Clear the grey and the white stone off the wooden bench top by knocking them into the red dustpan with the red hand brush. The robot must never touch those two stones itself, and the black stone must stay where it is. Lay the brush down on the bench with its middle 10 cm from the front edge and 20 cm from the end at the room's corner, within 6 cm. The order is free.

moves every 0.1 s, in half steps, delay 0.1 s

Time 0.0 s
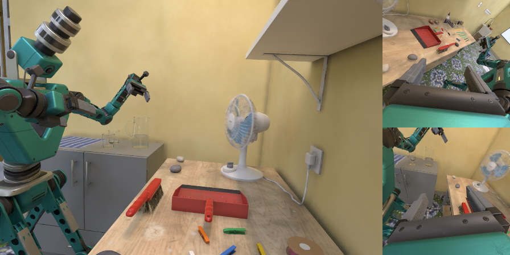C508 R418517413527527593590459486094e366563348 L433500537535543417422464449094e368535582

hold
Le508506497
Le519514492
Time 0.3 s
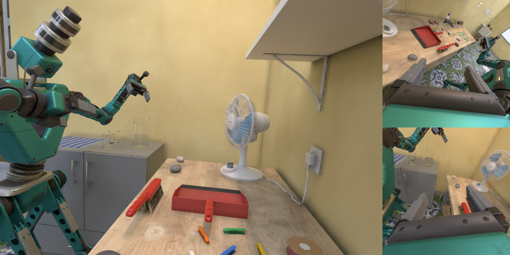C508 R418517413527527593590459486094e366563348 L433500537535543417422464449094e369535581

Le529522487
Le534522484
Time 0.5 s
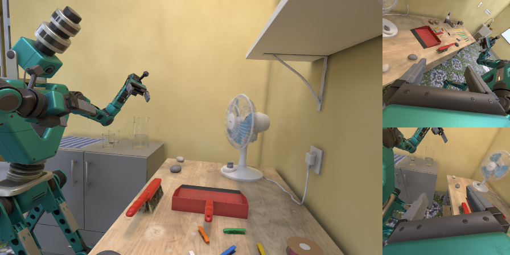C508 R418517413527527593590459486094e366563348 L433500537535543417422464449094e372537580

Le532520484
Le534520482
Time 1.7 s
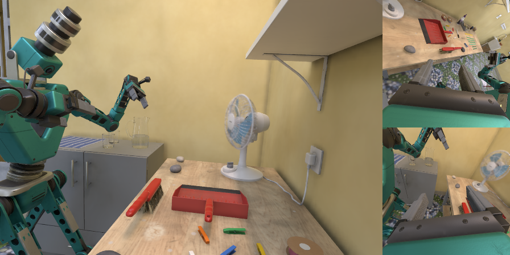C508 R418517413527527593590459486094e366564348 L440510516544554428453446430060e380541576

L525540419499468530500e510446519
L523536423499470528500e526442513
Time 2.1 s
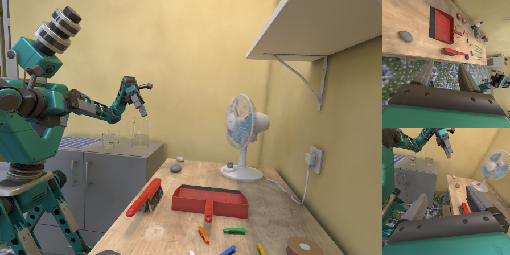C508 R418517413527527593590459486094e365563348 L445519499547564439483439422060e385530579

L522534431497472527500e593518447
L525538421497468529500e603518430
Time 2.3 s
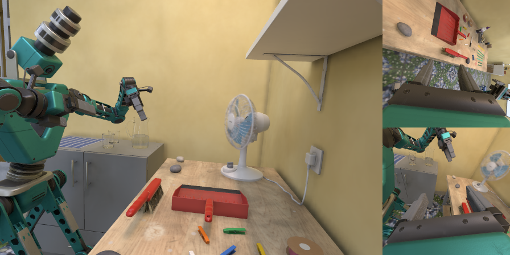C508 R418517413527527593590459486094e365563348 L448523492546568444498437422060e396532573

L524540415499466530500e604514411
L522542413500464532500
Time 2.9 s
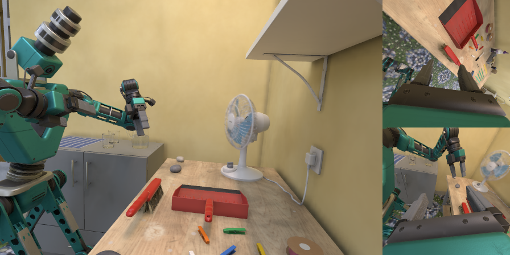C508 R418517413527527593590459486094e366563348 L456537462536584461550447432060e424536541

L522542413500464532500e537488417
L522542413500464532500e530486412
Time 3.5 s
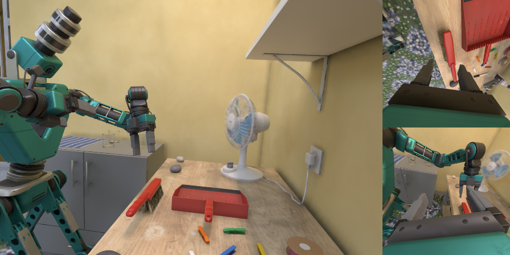C508 R418517413527527593590459486094e366563348 L463551433515595472588474461060e432533510

L520538413497466530500
L519536417497468530500
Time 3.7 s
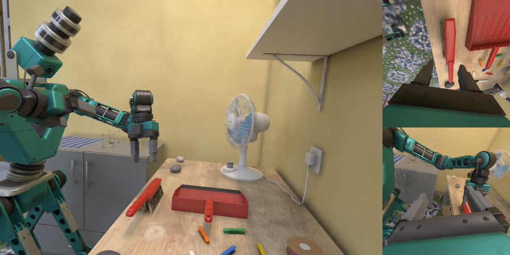C508 R418517413527527593590459486094e366563348 L466556423508596473595485473060e431531499

L518532429497472527500
L514524448496478519500
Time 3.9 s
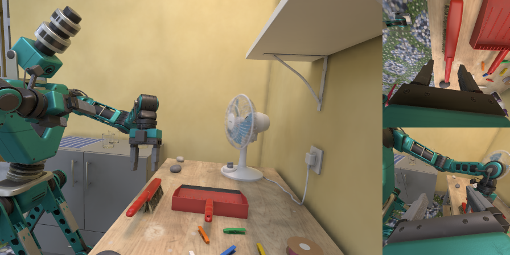C508 R418517413527527593590459486094e366563348 L467559415500597474598495483060e430529489

L508514467497486510500
hold
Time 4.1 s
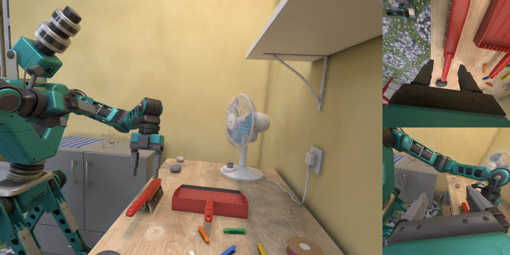C508 R418517413527527593590459486094e366563348 L468561411497596473599500489060e428527484

L504500498
L502500502498500500500
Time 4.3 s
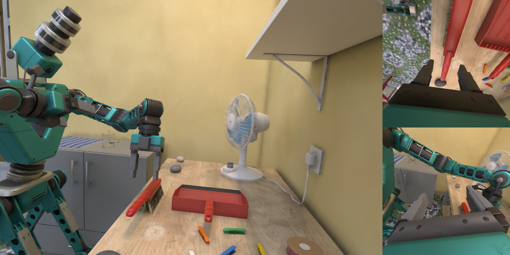C508 R418517413527527593590459486094e366563348 L468561411497596473599500489060e428527483

hold
L501508492496500500500
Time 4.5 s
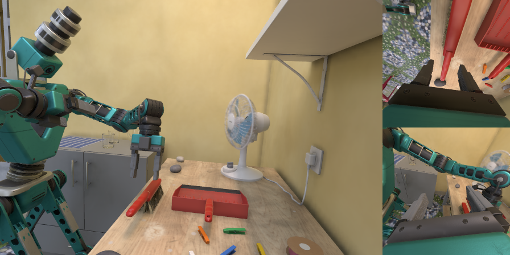C508 R418517413527527593590459486094e366563348 L469561411497596473599500489060e428527484

L501520476488500501500
L500534462482500502492
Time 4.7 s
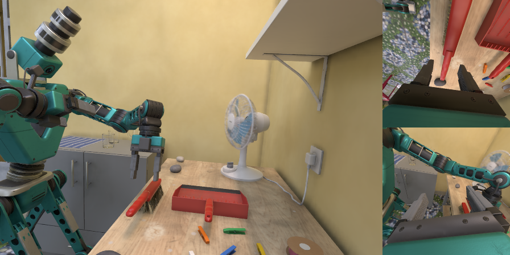C508 R418517413527527593590459486094e366563348 L469563408497595469599500489060e428528483

L500548452478500503500
L499558454480500502500
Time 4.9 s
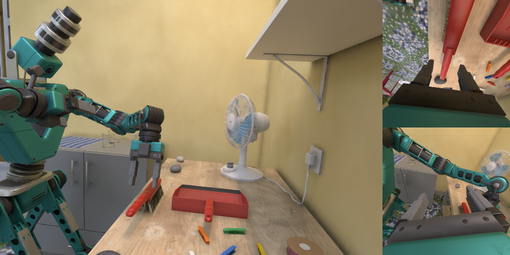C508 R418517413527527593590459486094e366563348 L469568403496592461599500489055e426531481

L498560462488500501500
L499554474
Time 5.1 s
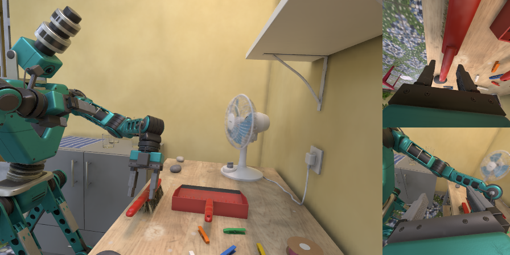C508 R418517413527527593590459486094e366563348 L469575399495590457599500489052e424533479

L498542482
L499528488
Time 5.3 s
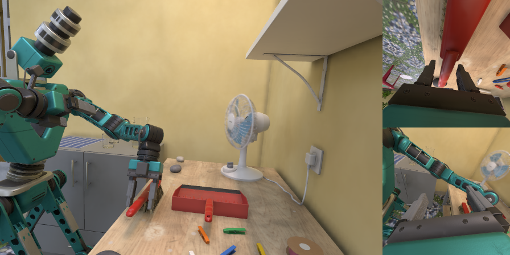C508 R418517413527527593590459486094e366563348 L468580396495590456599500489052e423534476

hold
hold
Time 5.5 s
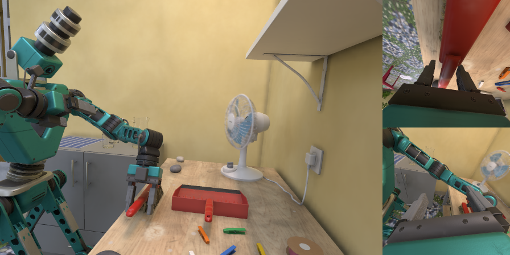C508 R418517413527527593590459486094e366563348 L468582396495590456599500489052e422534475

L500500502500500500460
L500500502500500500460
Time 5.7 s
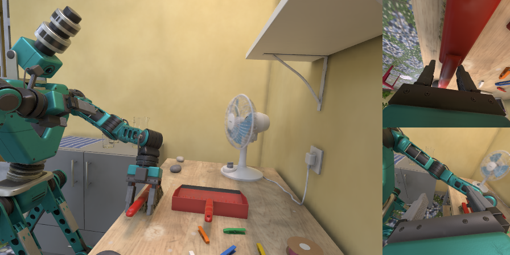C508 R418517413527527593590459486094e366563348 L468582396495590456599500489052e422534475

L500500500500500500460
L500500500500500500460
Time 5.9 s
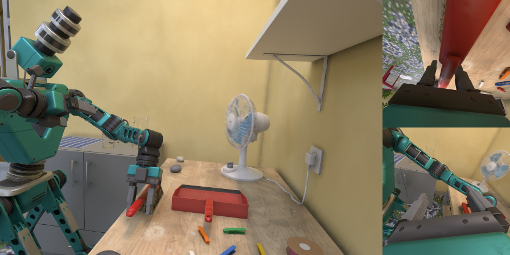C508 R418517413527527593590459486094e366563348 L468582396495590456599500489036e422534475

L500500500500500500464
hold
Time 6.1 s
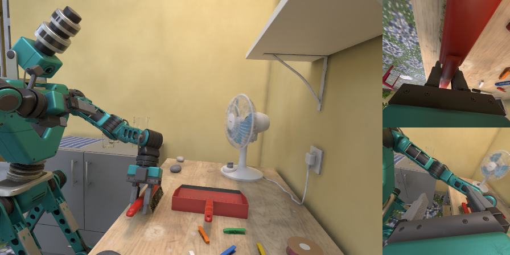C508 R418517413527527593590459486094e366563348 L468582396495590456599500489026e422534475

hold
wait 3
L498480516
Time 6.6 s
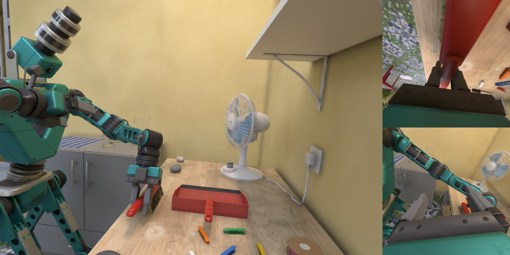C508 R418517413527527593590459486094e366563348 L468582396495590456599500489026e422534475

L494464539500504500500
L491470565500516500500
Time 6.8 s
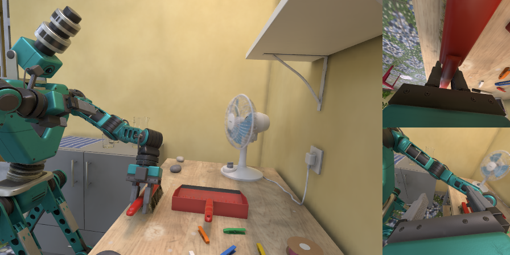C508 R418517413527527593590459486094e366563348 L468579398495590456599500489026e424536481

L486486584500526500500
L485494596502530500500e509534579
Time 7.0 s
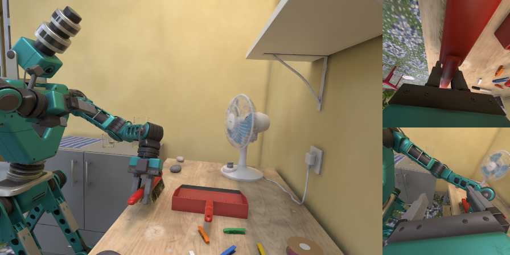C508 R418517413527527593590459486094e366563348 L467576406492590456598499482026e426540490

L483498599502532502500
L484504590502530502500
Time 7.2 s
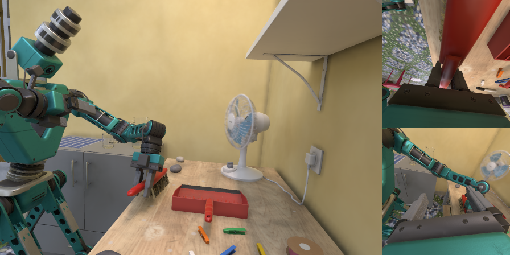C508 R418517413527527593590459486094e366564348 L465576417488590458596499471026e427543499

L487510576502526500500
L491522545502516500500
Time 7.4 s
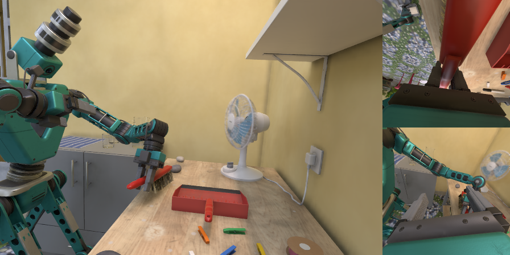C508 R418517413527527593590459486094e366564348 L463577427483590459592500460026e426545506

L498528516
L500522502
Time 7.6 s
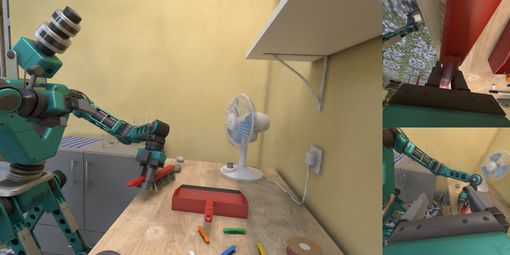C508 R418517413527527593590459486094e366564348 L462580431481590460590500456026e426547507

hold
hold
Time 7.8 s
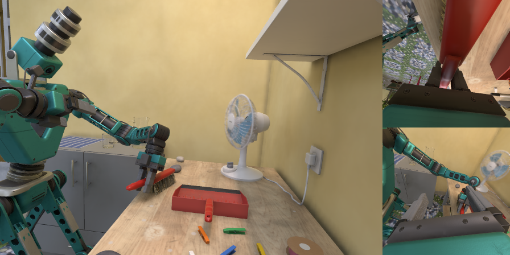C508 R418517413527527593590459486094e366564348 L463582431481590460590500456026e426547507

hold
L500500500500500500516
hold
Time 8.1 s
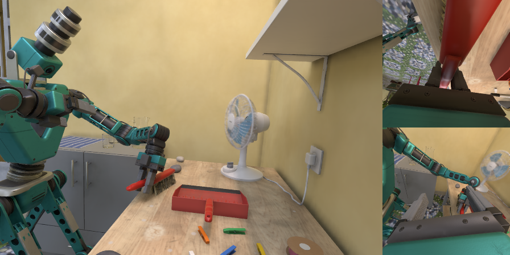C508 R418517413527527593590459486094e366563348 L463582431481590460590500456026e426547507

L500500502
hold
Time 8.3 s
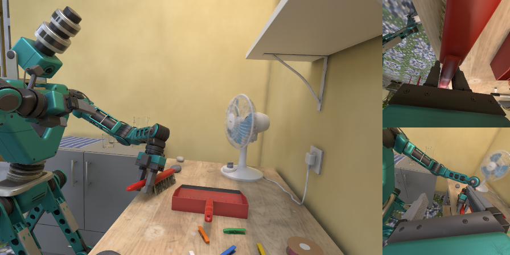C508 R418517413527527593590459486094e366563348 L463581431481590460590500456039e426547507

hold
hold
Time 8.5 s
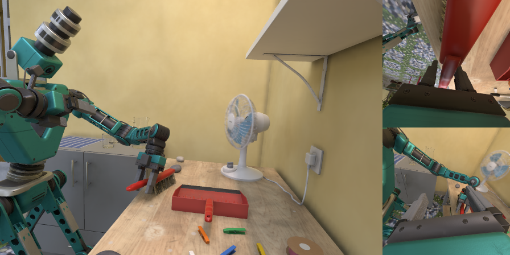C508 R418517413527527593590459486094e366564348 L463581431481590460590500456042e426547507

L502500502508500497500
L502502504519500490500
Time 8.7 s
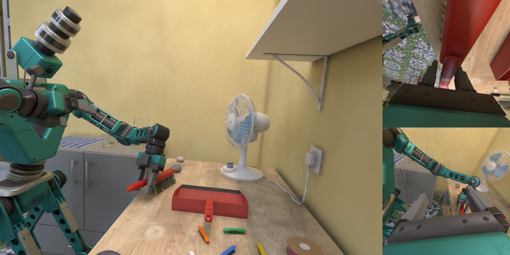C508 R418517413527527593590459486094e366564348 L463582431482591463590500456042e426546507

L503502506528500485500
L503504508532500484500
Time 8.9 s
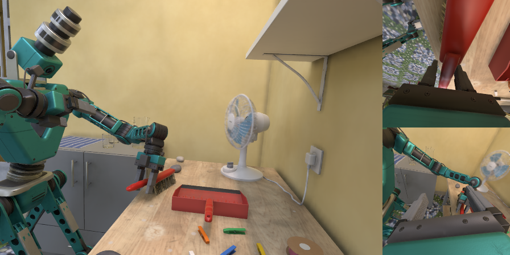C508 R418517413527527593590459486094e366564348 L463582432487595472590500456042e427544505

L505502507532500484500
L505502507532500484500
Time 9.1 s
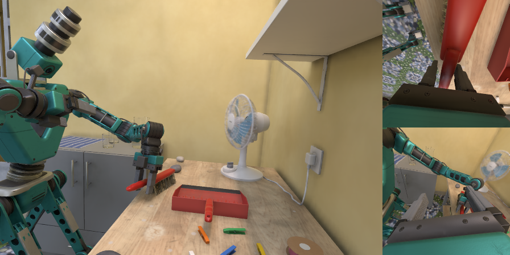C508 R418517413527527593590459486094e366564348 L464582433493599485590500456042e428541502

L503500508532500484500
L503500508532500484500
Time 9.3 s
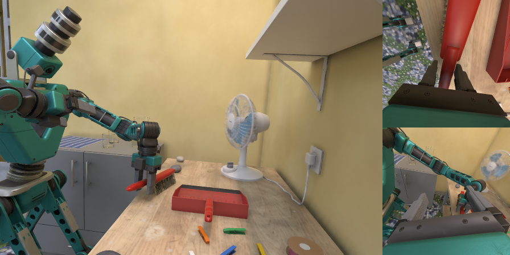C508 R418517413527527593590459486094e366564348 L464582433499600497590500456042e429539498

L505500509532500484500
L505498507534500484500
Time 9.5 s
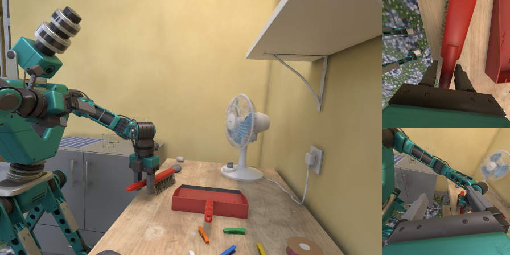C508 R418517413527527593590459486094e366564348 L464582434505599510590500456042e429536494

L503498508534500484500
L503498508532500484500e498470462
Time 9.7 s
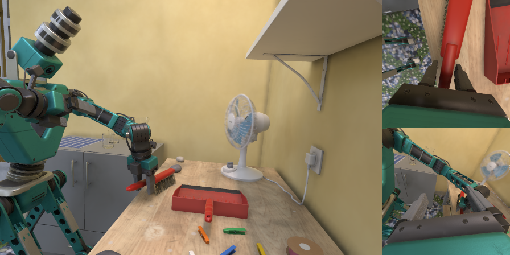C508 R418517413527527593590459486094e366564348 L465582435511597523590500456042e428534489

L505496507532500484500e497460460
L505496507532500484500e491468459
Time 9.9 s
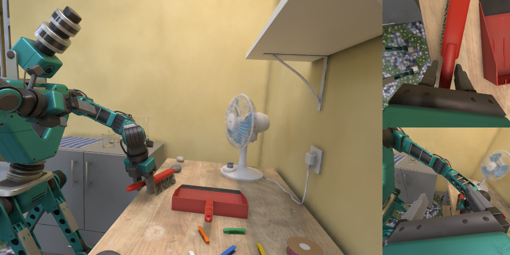C508 R418517413527527593590459486094e366563348 L465582436517592535590500456042e428530485

L503496508530500484500
L503496506527502487500
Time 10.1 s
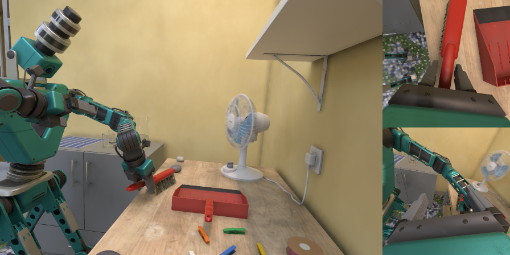C508 R418517413527527593590459486094e366563348 L466581437522586546590500457042e427528480

L500496504517502490500
L500498502507500495500
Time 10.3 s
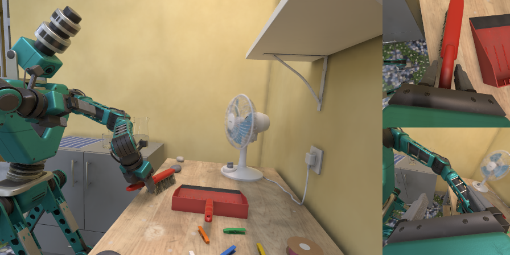C508 R418517413527527593590459486094e366563348 L466581438526581552590500456042e425527477

hold
hold
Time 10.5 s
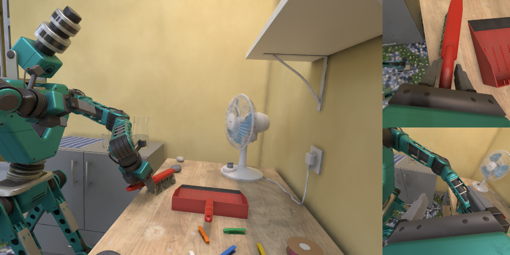C508 R418517413527527593590459486094e366563348 L466581438526581553590500456042e425527477

L500500498500500500460
L500500498500500500460
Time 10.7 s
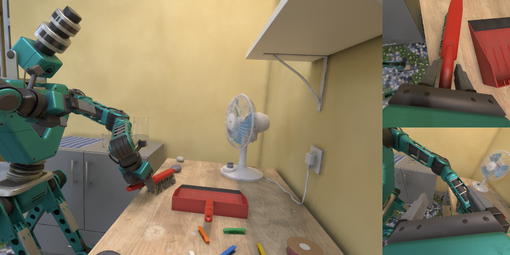C508 R418517413527527593590459486094e366563348 L466581438526581553590500456040e425527477

L500500500500500500460
hold
